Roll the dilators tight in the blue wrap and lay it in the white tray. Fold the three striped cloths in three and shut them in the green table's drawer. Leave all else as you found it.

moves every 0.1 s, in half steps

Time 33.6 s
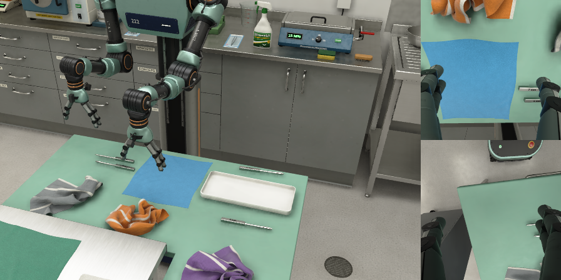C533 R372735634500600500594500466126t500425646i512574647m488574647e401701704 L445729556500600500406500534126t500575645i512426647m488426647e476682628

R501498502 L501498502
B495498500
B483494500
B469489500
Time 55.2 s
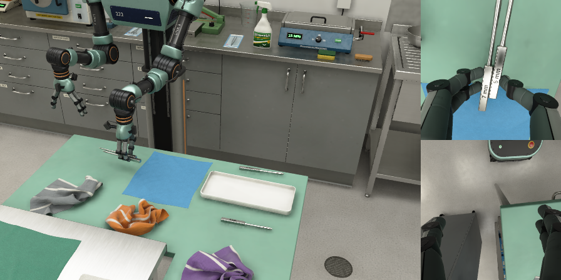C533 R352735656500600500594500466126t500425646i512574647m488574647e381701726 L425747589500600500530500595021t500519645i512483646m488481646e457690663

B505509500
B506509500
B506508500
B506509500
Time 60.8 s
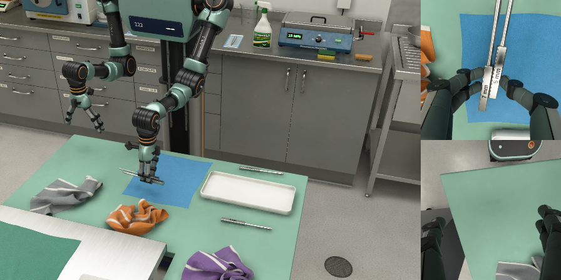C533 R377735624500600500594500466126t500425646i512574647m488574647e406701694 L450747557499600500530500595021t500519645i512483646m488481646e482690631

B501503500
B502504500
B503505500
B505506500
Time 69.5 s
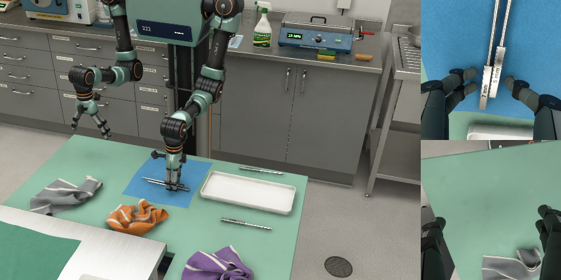C533 R386735612500600500594500466126t500425646i512574647m488574647e415701682 L472757561500600500521500598038t500528645i512473647m488473646e500699636

Lt500499500i500501500
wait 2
L501492502t500498500i500501500m500501500
L501484502t500495499i500504499m500504499
L501470502t500498500i500502500m500501500
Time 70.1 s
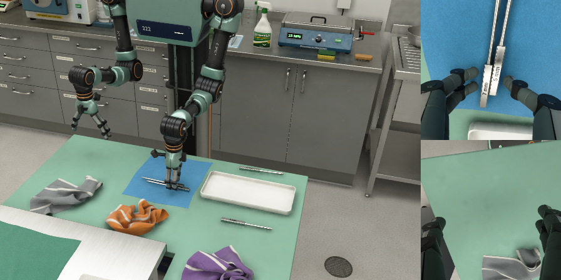C533 R386735612500600500594500466126t500425646i512574647m488574647e415701682 L472756561499600500521500598034t500526645i512475646m488474646e500699636

L505460502t500501500i500500501
L510460504t500502501i500499501
L519464505i500499500
L537468511
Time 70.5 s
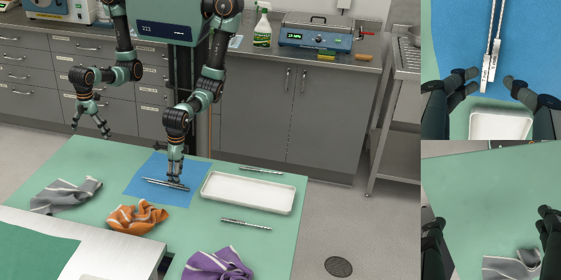C533 R386735612500600500594500466126t500425646i512574647m488574647e415701682 L474747562499600500521500598034t500526646i512475647m488475646e501699636

L555472515
L573480521
L584482522
L588486527
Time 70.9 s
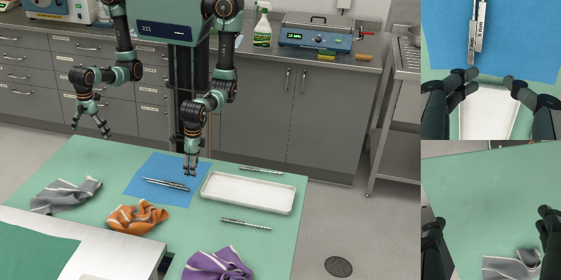C533 R386735612500600500594500466126t500425646i512574647m488574647e415701682 L490743566499600500521501598034t500526646i512475647m488475646e514701639

L586490528
L582496528502500499500
L578498527
L575500531
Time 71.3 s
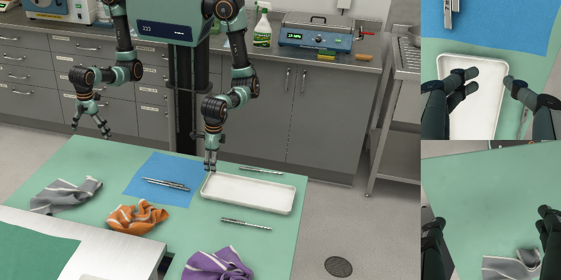C533 R386735612500600500594500466126t500425646i512574647m488574647e415701682 L505743571500600500522500598034t500526646i512475647m488475646e537700642

L573500533
L574502535
L575502537
L574502535
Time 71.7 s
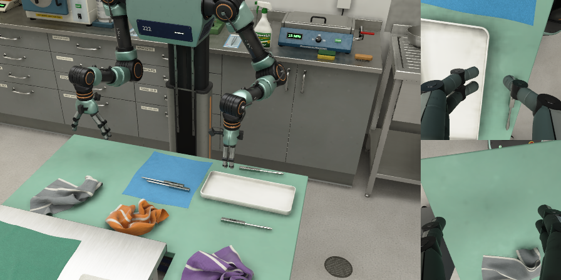C533 R386735612500600500594500466126t500425646i512574647m488574647e415701682 L521743578500600500521500598034t500526646i512475647m488475646e561689646

L572504534
L569506533
L564506531
L558506527
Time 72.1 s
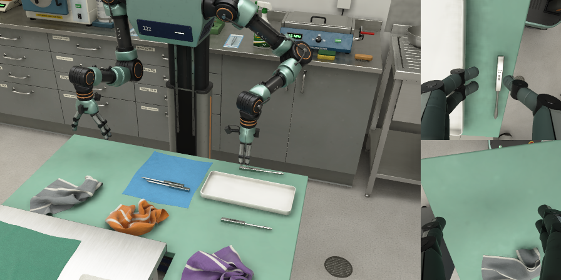C533 R386735612500600500594500466126t500425646i512574647m488574647e415701682 L538745585500600500521500598034t500526646i512475647m488475646e583668646

L549508519
L536514514
L525520509
L517518506
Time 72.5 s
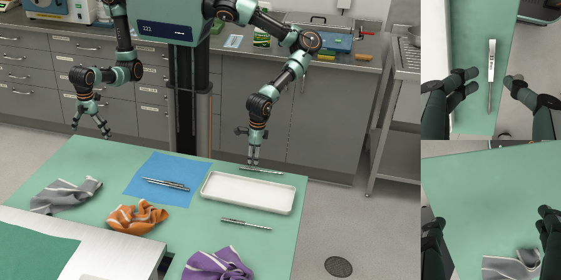C533 R386735612500600500594500466126t500425646i512574647m488574647e415701682 L545749587499600501521500598034t500526646i512475647m488475646e590656643

L509514505
hold
L501500502
hold
hold
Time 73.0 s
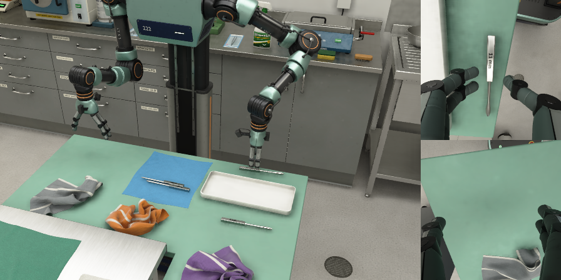C533 R386735612500600500594500466126t500425646i512574647m488574647e415701682 L546750587500600500521500598034t500526646i512475647m488475646e589657644

hold
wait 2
L497498503
hold
hold
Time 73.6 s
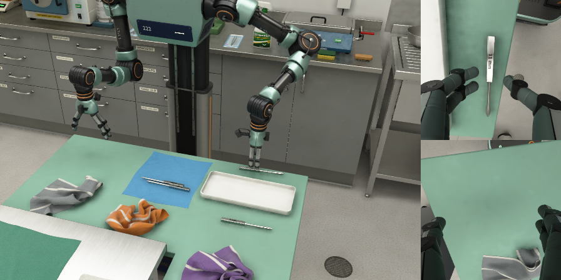C533 R386735612500600500594500466126t500425646i512574647m488574647e415701682 L546750587500600500521500598034t500526646i512475647m488475646e589658644

L499496503
hold
L499500503
L499502503
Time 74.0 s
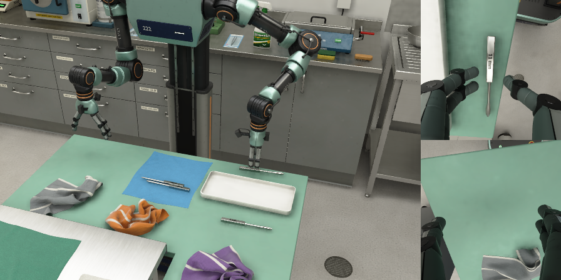C533 R386735612500600500594500466126t500425646i512574647m488574647e415701682 L546750587500600500522500598034t500526646i512475647m488475646e589658644

L499506503
L498512501
L498518501
L498518501
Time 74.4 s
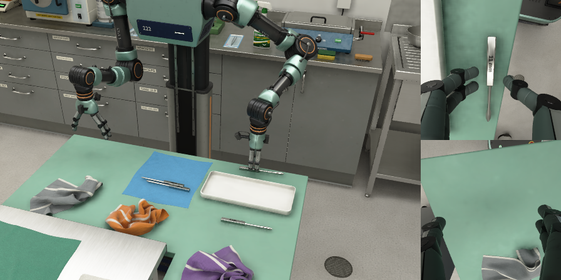C533 R386735612500600500594500466126t500425646i512574647m488574647e415701682 L545753587500600501521500598034t500526646i512475647m488475646e587663647

L497518503
L496518501497498499500
L496516501
L499510503
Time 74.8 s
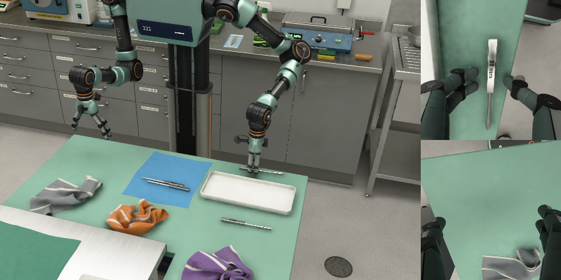C533 R386735612500600500594500466126t500425646i512574647m488574647e415701682 L545758587500600500521500598034t500526646i512475647m488475646e583669650

L499504503500500500500
hold
hold
Lt500494500i500505500m500504500
hold
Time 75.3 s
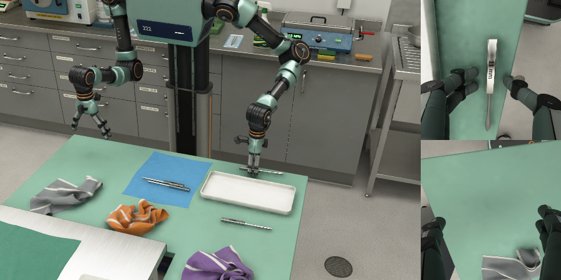C533 R386735612500600500594500466126t500425646i512574647m488574647e415701682 L545758587500600500521500598034t500526646i512476647m488475646e583669650

Lm500504500
Lt500494500i500505500m500504500
Lt500494500i500505500m500504500
Lt500494500i500505500m500504500
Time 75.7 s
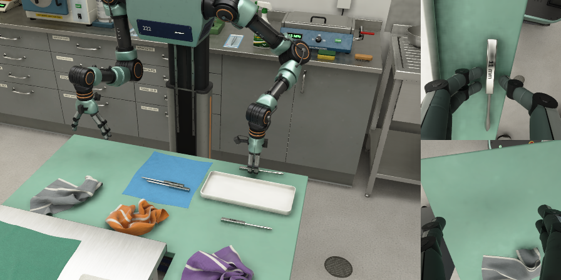C533 R386735612500600500594500466126t500425646i512574647m488574647e415701682 L545758587500600500521500598023t500520646i512481647m488480646e583669650

Lt500494500i500505500m500504500
Lt500494500i500505500m500504500
Lt500494500i500505500m500504500
Lt500499500i500502500m500504501
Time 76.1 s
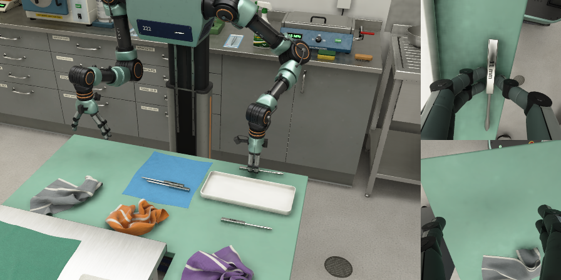C533 R386735612500600500594500466126t500425646i512574647m488574647e415701682 L545758587500600500521500598011t500514646i512486647m488485646e583669650

Li500500499m500504500
Lt500494498i500504498m500502499
Lt500486494i500510496m500507496
Lt500478490i500516494m500513494
